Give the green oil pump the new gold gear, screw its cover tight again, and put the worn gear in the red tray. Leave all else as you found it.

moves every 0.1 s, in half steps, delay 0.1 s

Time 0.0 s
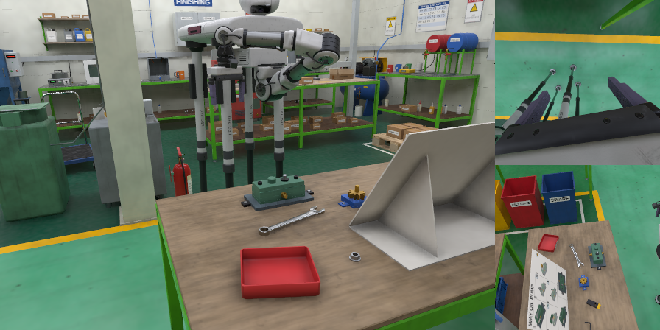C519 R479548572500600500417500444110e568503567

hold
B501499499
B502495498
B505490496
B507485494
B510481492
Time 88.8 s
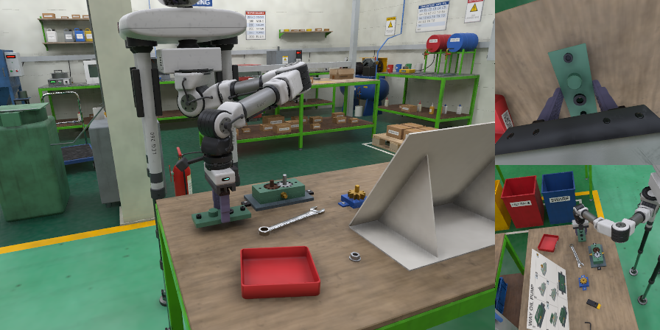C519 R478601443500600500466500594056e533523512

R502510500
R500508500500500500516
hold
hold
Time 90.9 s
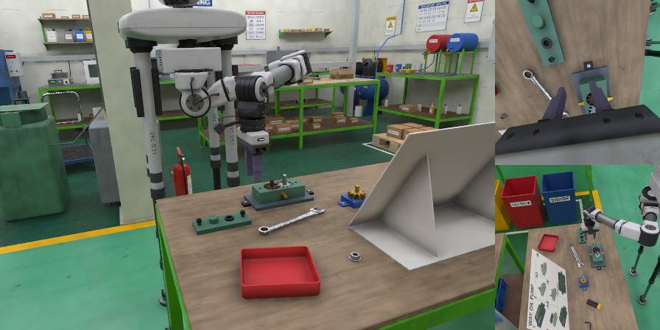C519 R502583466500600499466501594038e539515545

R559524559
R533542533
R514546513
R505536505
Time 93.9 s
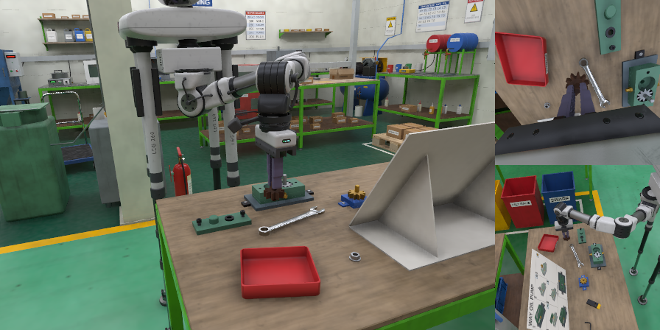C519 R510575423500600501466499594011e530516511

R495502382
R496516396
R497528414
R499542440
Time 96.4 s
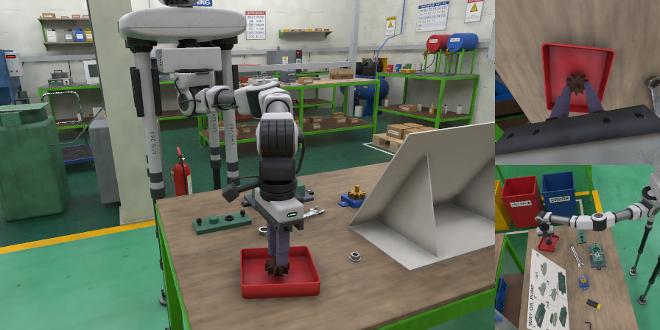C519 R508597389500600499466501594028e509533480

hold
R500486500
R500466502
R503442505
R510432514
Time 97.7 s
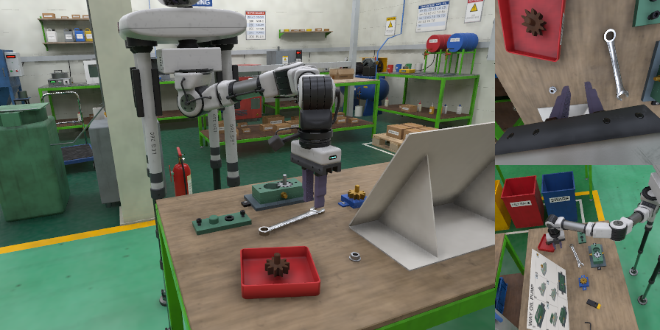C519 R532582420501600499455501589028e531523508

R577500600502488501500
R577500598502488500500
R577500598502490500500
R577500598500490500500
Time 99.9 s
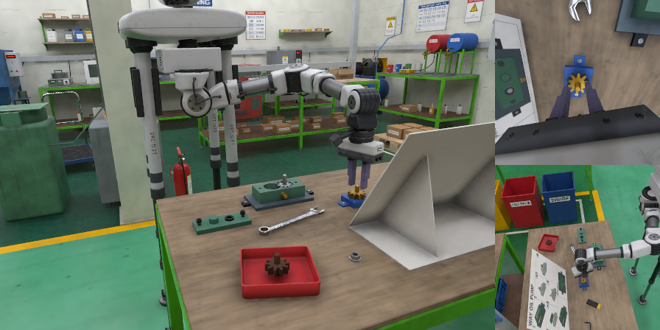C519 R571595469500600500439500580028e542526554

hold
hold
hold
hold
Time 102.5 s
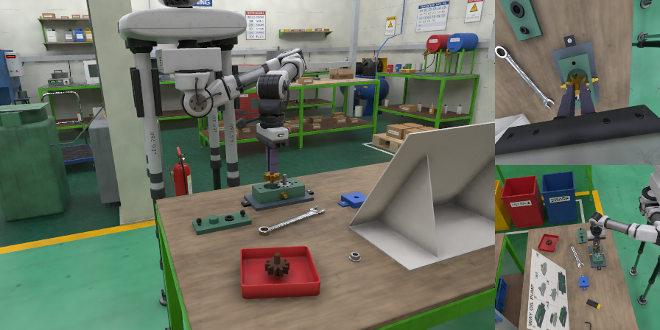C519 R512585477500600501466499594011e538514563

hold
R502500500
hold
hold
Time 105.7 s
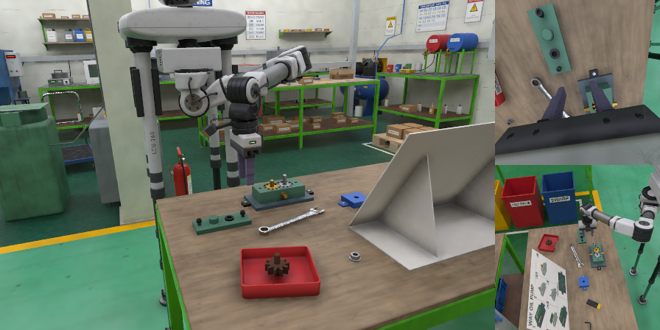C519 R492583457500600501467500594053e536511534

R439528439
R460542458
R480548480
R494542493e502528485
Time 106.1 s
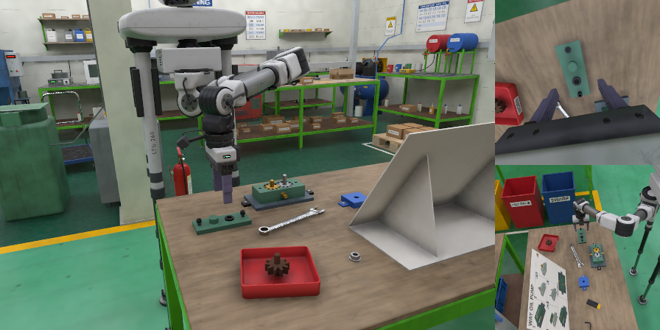C519 R479589444500600500467500594075e531513516

R498526500
hold
R500500500
hold
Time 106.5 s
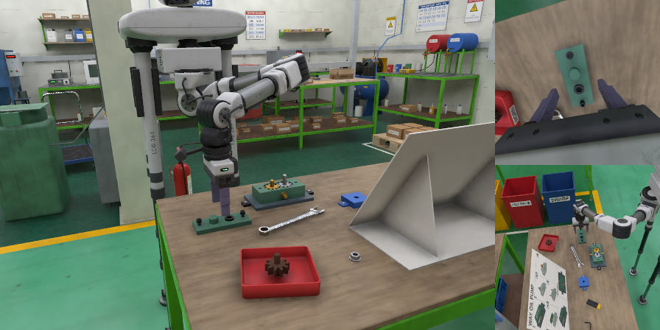C519 R478595443500600500467500594075e532517513

hold
hold
R500512500
R501526498
R501534498
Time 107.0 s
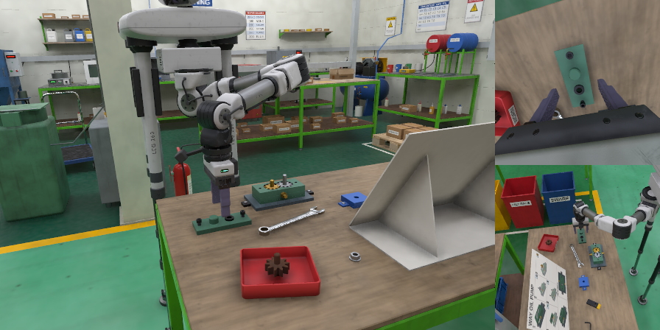C519 R478596443500600500467500594075e532517513

R501536498500498500500
R500532500
R500528500
R498518500
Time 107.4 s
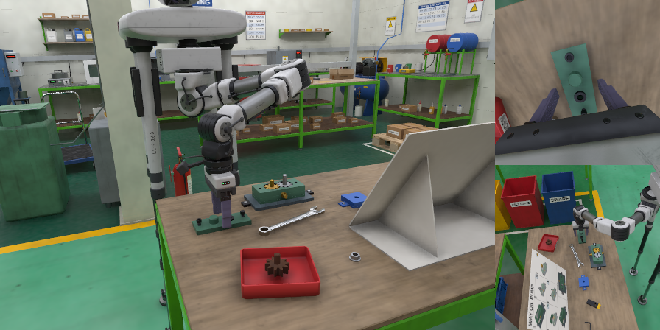C519 R478603443500600500466500594075e532521512

R500510500500500500460
R500504500500500500460
R500500500500500500460
hold
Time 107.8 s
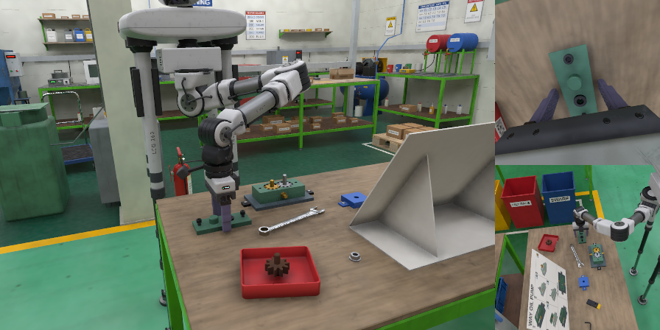C519 R478605442500600500466500594075e532522511

hold
R502500500500500500460
R502500500500500500490
R502500500500500500490
R500500500500500500490
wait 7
R500482500
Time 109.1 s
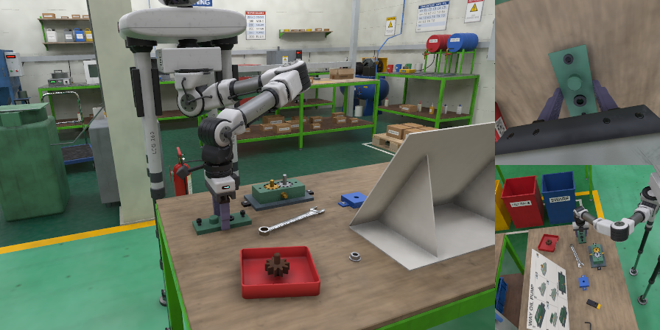C519 R478605443500600500466500594056e532522511

R500462500
R500434500
R500410502
R508404508
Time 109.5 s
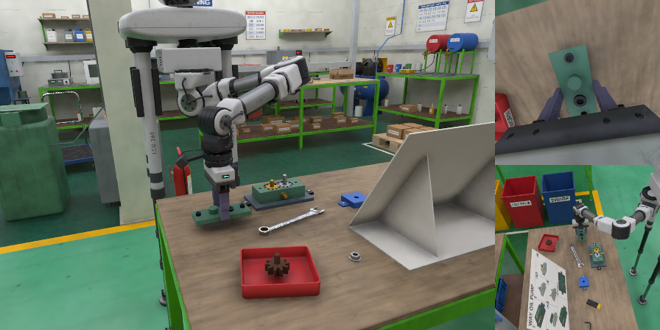C519 R478596443500600500466500594056e532519513

R521410519
R546434544
R571458567e527490598
R589480582
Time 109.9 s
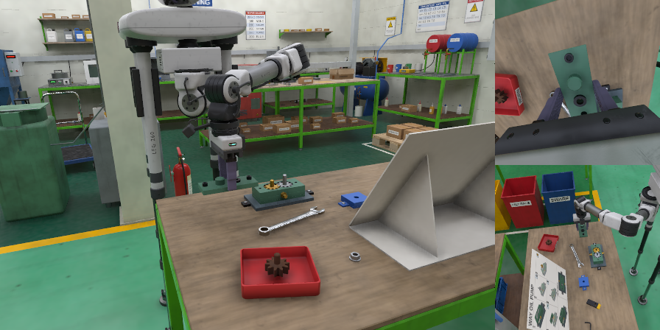C519 R485580449500600500466500594056e533510522

R595490587
R595496589
R593498588
R584502580
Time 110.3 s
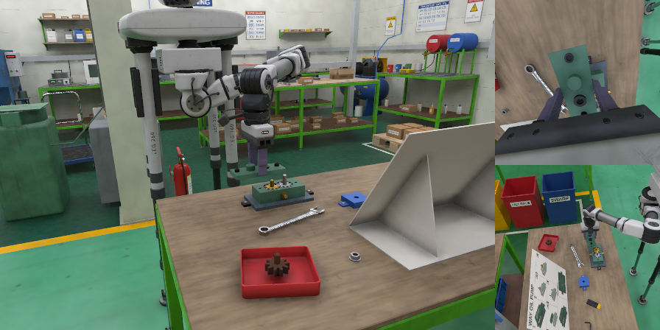C519 R504579467500600500466500594056e538511548

R571508567
R544522542
R519530518
R505520503
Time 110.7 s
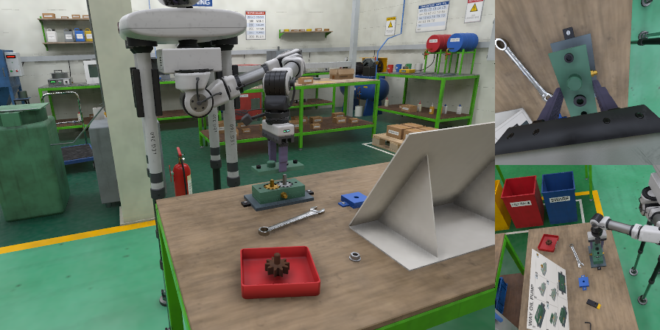C519 R517583479500600500466500594056e537514567

hold
R500494500500502500500
hold
hold
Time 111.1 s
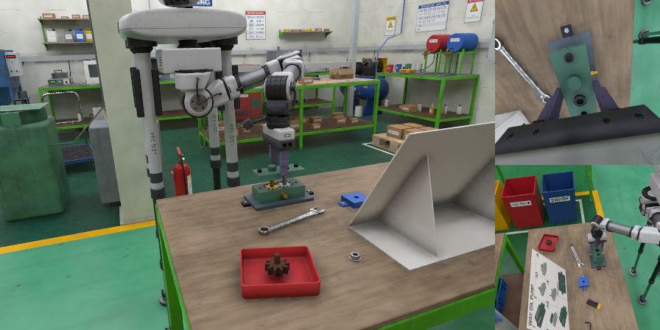C519 R517585479500600500467500594056e537515567

R498502500
R496510499500498500500
R498516499e506514499
R498518500
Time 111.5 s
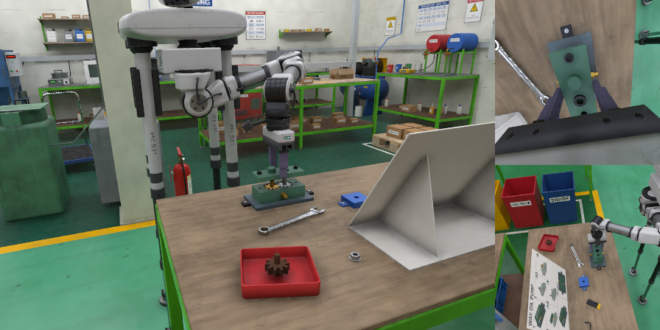C519 R517587479500600500466500594056e537516567

R499520502
R500518500
R500518500
R500516500
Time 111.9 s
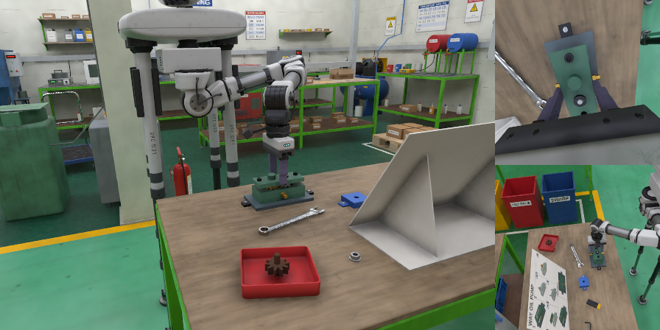C519 R517592479500600500466500594056e539519566

R500508500
hold
hold
R500502500500500500510
hold
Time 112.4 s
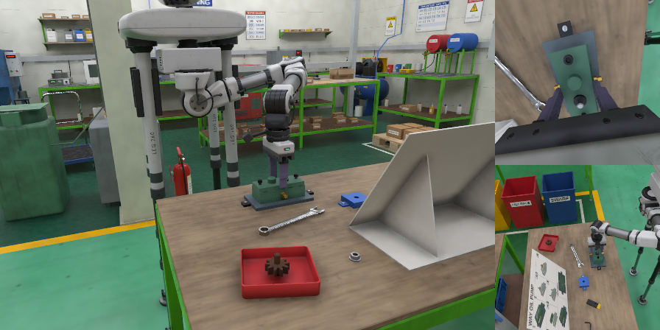C519 R517594479500600500466500594056e539520566

hold
hold
hold
hold
R500484502
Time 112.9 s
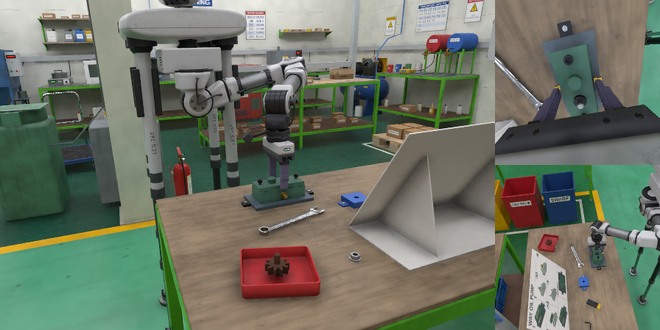C519 R517594479500600500466500594066e539520566

R500468502500498500500
R507456504500488500500
R520454505500474500460
R541470514500446500460
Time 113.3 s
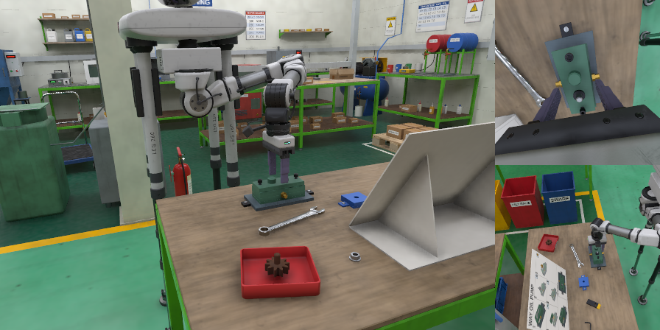C519 R517589479500600500463500593066e538517567

R557490521500424500460
R557504521500422500500
R543512514500432500460
R522518507500446500473e500502506
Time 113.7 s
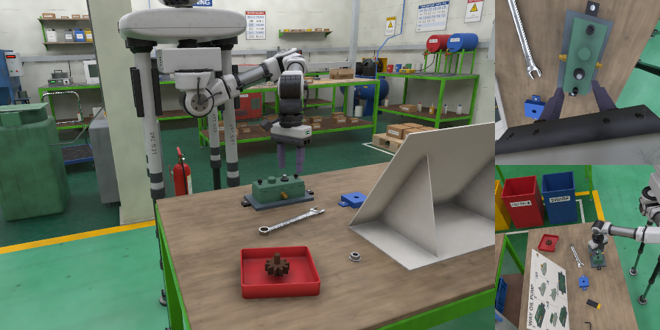C519 R527585483500600500425500566046e535513572

R509522504500460500500
R500518502500478500500
R500510500500494500477
hold
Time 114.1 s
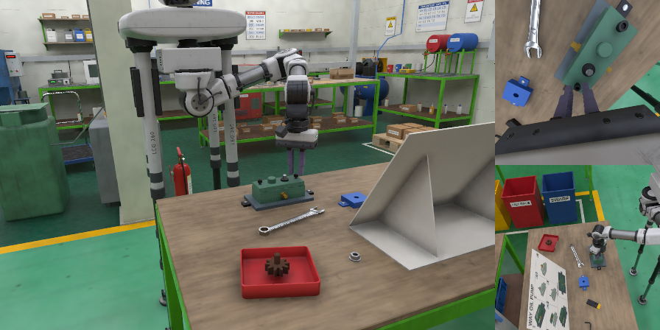C519 R530589484500600500408500540019e535513573

R500502500
hold
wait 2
R500502500500548500500
R500502500500598500500
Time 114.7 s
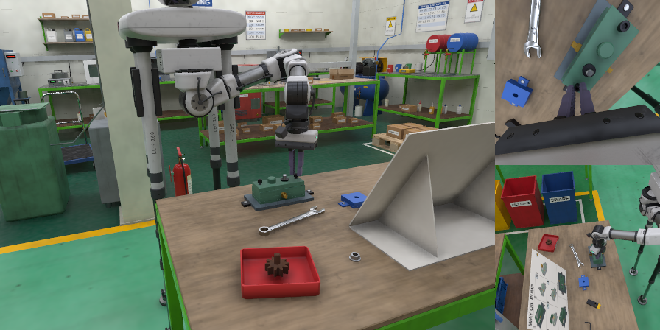C519 R530589484500600500409500540011e535513573

R500502500500620500500
R498502500500622500500
R498502500500624500500
R498502500500624500500e507534502
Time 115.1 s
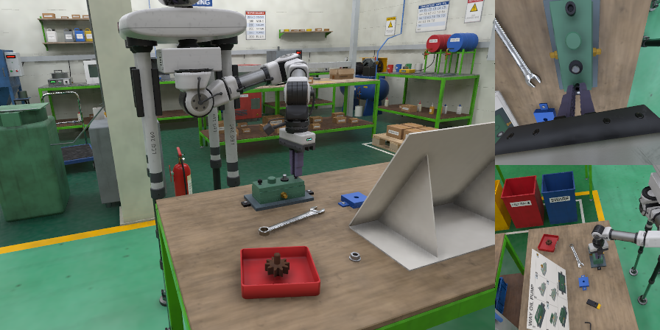C519 R531589484500600500462500593011e537518573

R498502500500624500500
R498502500500624500500
R499502502502622500500
R499502502502622500500
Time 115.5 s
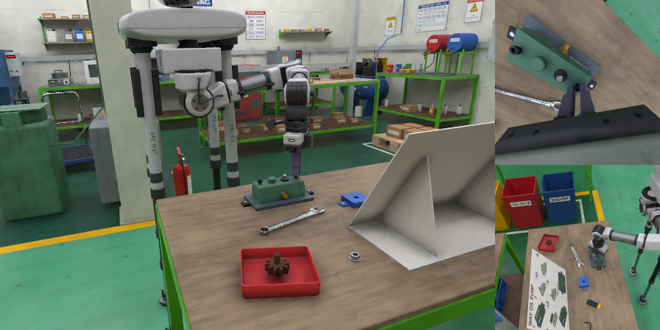C519 R531589484500600500548500588011e538524574

R499504502502624501500
R499504502502624501500
R499504502502624500500
R499504502502622500500e504526499
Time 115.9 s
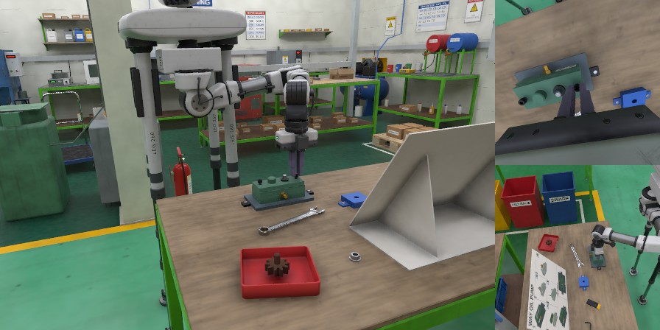C519 R530589483500600500598500518011e539528574

R500504502502622500500
R500504502502624501500
R500504502502624501500
R500504502502622500500
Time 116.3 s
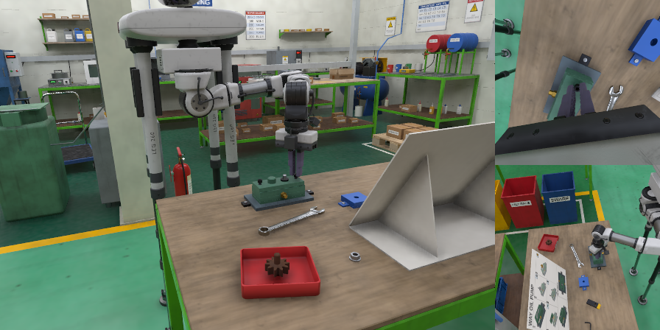C519 R530589484500600500577500436011e539532574

R500504502500622500500
R500504502502624500500
R500504502502624500500
R500504502502622500500
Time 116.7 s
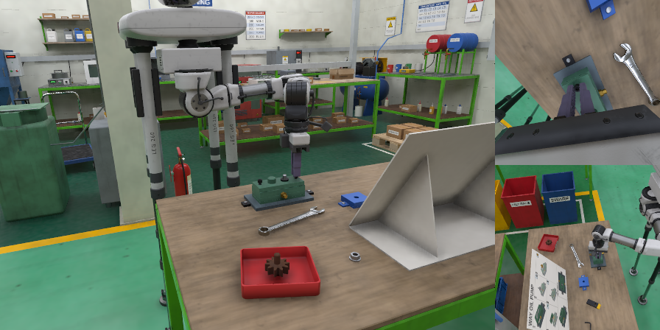C519 R530589484500600500499500400011e539535574

R500504502502622500500e502522500
R500504500502624500500
R500504500502624500500
R500504500502616500510
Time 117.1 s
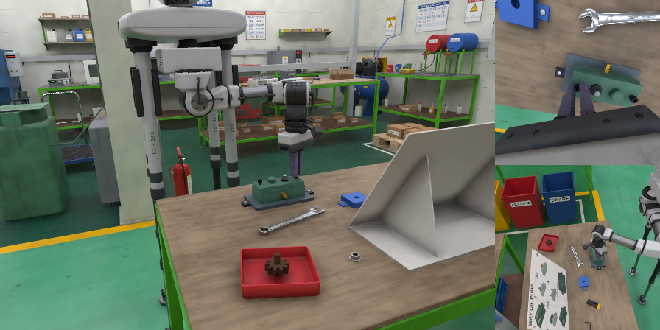C519 R530589484500600500422500437011e540538574

R500504500500578500509
R500504500500536500500
R500502500502512500500
hold
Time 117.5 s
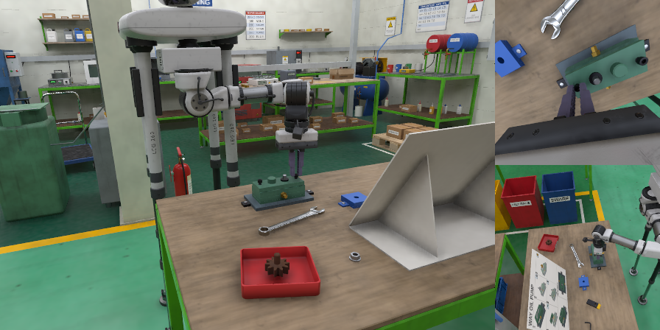C519 R530589484500600499401500489011e540539574

hold
hold
hold
hold
R500500500498452500500
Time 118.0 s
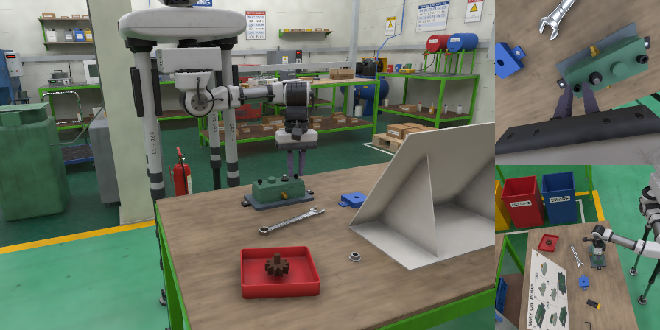C519 R530590484500600500400500491020e540539573

R500500500498402500500
R500500502500380500500
R500500500500380500500
R500500500500380500500
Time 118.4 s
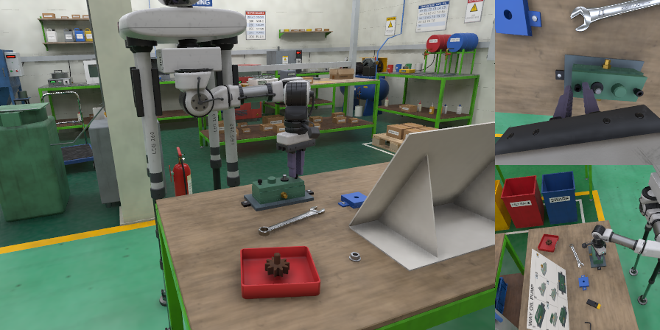C519 R530590484500600500427500431020e540537574

R500500500500380500500e500496500
R500500500498378500500
R500500500498378500500
R500500500500380500500
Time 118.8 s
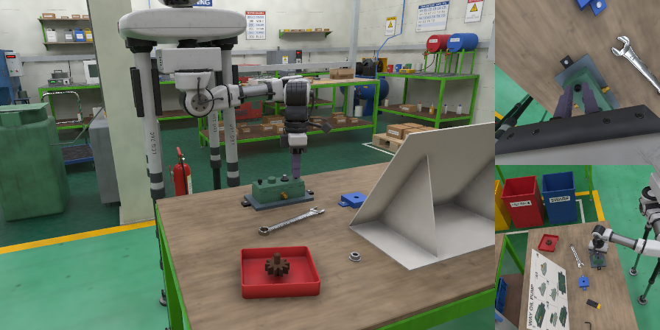C519 R530590484500600500507500400020e540536574

R500500500500380500500
R500500500500380500500
R500500500498380500500
R500500500498378500500
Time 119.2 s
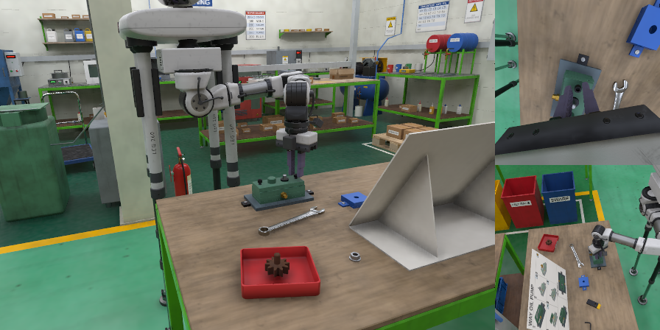C519 R530590484500600500581500441020e539532574

R500500500500378500500
R502500500500380500500
R500500500500380500500e498488500
R500500500500380500500
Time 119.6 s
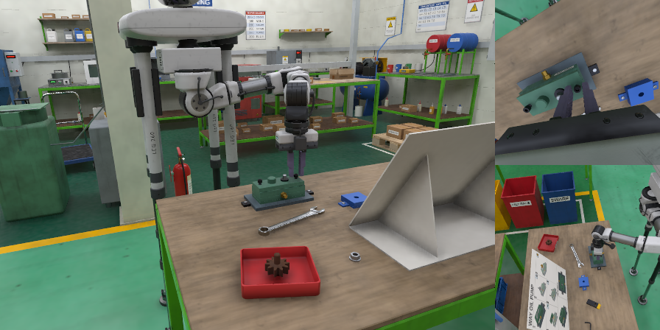C519 R531590484500600500597500525020e539528574

R500500500500380500500
R500500500500380500500
R500500500500378498500
R500500500500378498500
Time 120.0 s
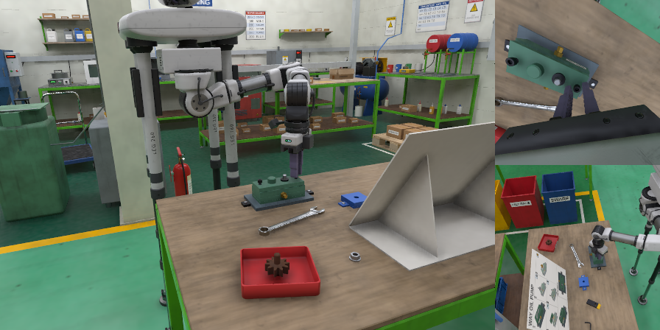C519 R530590484500600500543500590020e538524574

R500500500500380500500e496480501
R500500500498380500500
R500500500500380500500
R500500500500380500500
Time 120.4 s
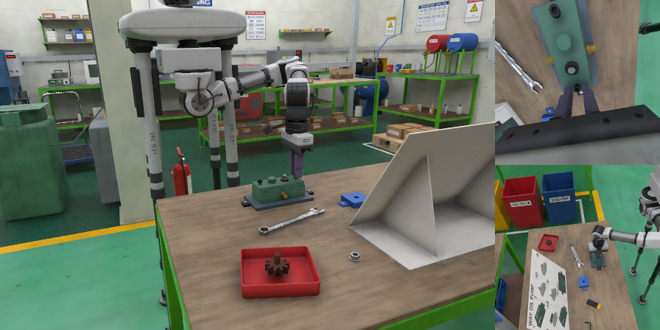C519 R531590484500600500458500591020e537520574

R500498500500386500481e495478497
R500500500500424500500
R500500500500466500500
R500500500500490500500
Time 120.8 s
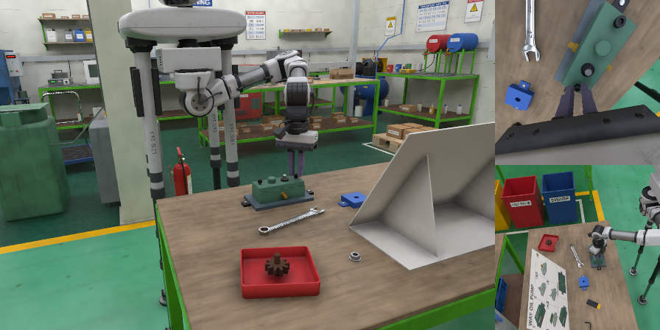C519 R530590484500600500411500545013e536515573

hold
hold
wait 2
R500500500500548500500
R500500500500598500500
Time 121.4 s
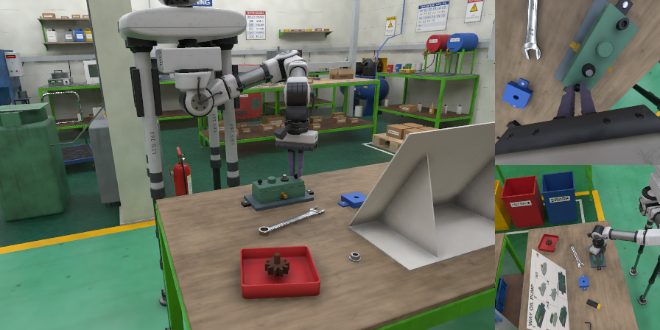C519 R530590484500600500410500543012e536515573

R500500500500620500500
R500500500500620500500
R500500500500620500500
R500500500500620500500e505528505
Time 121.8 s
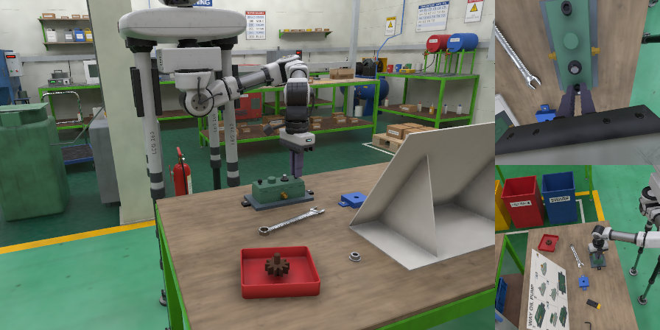C519 R531590484500600500466500594012e537519573

R498500500500622500500
R499500502500622500500
R499500502502620500500
R499500502502620500500
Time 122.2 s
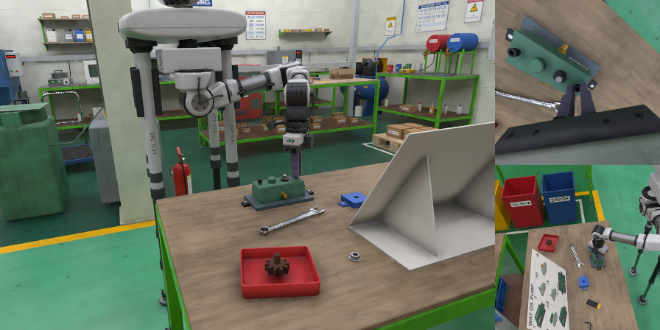C519 R531590484500600500551500586012e538524574

R499500502502622500500e504526501
R500500502502622500500
R500500502502620500500
R500500502502620500500
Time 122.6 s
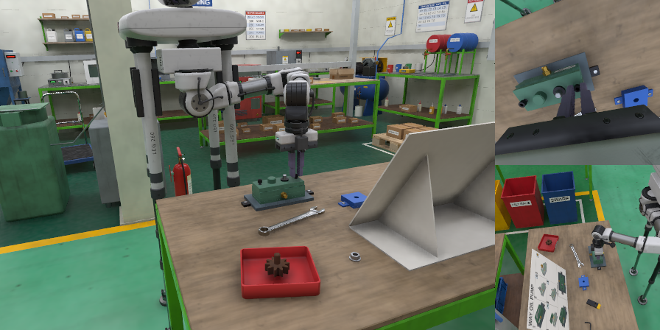C519 R530590483500600499599500515012e539529574

R501500504502620500500
R501500504502620500500
R501500504502622500500
R500500502502622500500
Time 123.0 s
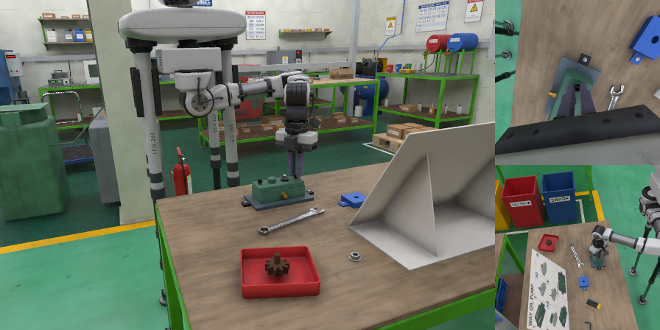C519 R530590483500600499575500434012e539532574

R502500501502620500500
R502500501502620500500
R502500501501620498500e502518500
R502500501500620498500
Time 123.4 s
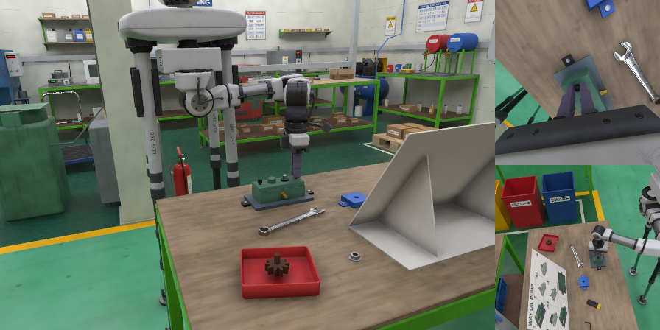C519 R530590484499600500497500400012e539535574

R502500501500620500500
R502500501502622500500
R502500500502622500500
R502500500500614500510
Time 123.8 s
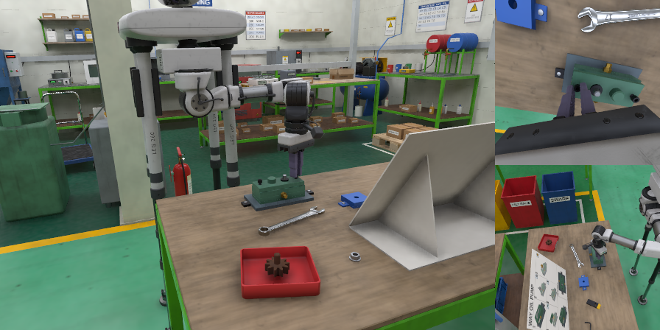C519 R530590484500600500421500439012e540538574

R502500500500576498507
R502500500500534498500
hold
hold
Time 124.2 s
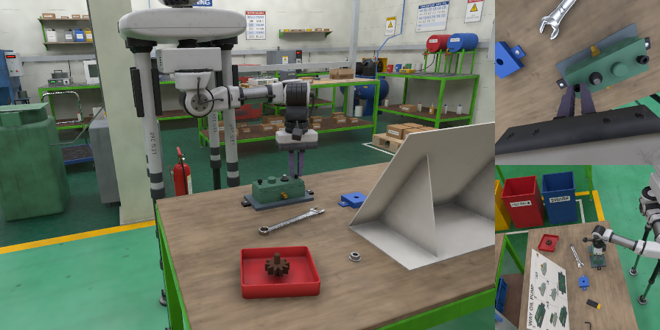C519 R530590484500600500400500491012e540539574

R500500500500500500500
hold
hold
hold
R498500500500450500500
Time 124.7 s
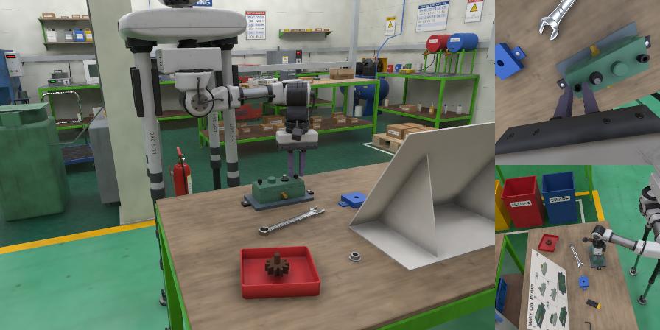C519 R531590484500600500400500492019e540539574

R498500500500402500500
R500500500500382500500e500494500
R500500500500380500500
R500500500500378500500
